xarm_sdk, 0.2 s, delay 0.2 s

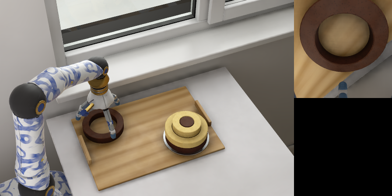R 385 148 60, 1 0 -100, 13 99 0, 142, tips 0 -90 142, 77 44 142, -77 44 143. Base. Camera -134 -906 1379, 39 57 -72, 82 -57 -1
arm.set_servo_cartesian([384.9, 147.6, 60.0, 179.7, 0.4, 172.7])
arm.set_gripper_position(850)
arm.move_thumb(0.0, -89.5, 142.2)
arm.move_index(76.9, 44.2, 142.4)
arm.move_middle(-77.0, 44.0, 142.5)
base.move(0.0, 0.0, 0.0)

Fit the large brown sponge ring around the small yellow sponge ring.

arm.set_servo_cartesian([384.5, 146.3, 44.6, 179.7, 0.4, 172.7])
arm.move_thumb(0.0, -89.4, 142.3)
arm.move_index(77.2, 44.4, 142.3)
arm.move_middle(-77.3, 44.1, 142.3)
base.move(0.1, 0.2, 0.0)
